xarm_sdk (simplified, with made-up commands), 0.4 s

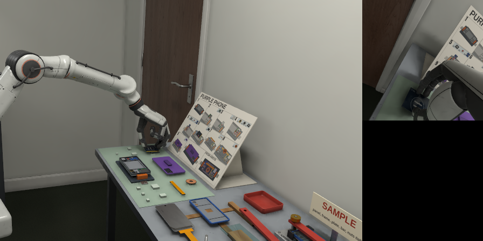R 809 28 814, 0 0 -100, 93 -37 0, 37, tips 22 38 176, 34 95 177, 9 98 177, -14 58 85, -30 57 77. Base. Camera -102 -1286 1395, 61 75 -28, 79 -61 8
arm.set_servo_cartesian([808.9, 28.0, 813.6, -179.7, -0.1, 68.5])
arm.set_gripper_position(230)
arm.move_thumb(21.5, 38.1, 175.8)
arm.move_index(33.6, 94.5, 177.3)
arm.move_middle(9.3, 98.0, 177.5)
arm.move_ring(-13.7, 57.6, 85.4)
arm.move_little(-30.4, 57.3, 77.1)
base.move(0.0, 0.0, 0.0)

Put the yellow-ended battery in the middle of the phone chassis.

arm.set_servo_cartesian([809.0, 27.9, 828.7, -179.8, -0.2, 68.5])
arm.set_gripper_position(135)
arm.move_thumb(21.6, 44.2, 174.7)
arm.move_index(33.4, 93.0, 177.0)
arm.move_middle(9.2, 94.2, 176.5)
arm.move_ring(-14.6, 59.1, 79.9)
arm.move_little(-30.3, 58.7, 73.1)
base.move(-0.1, 0.1, 0.0)
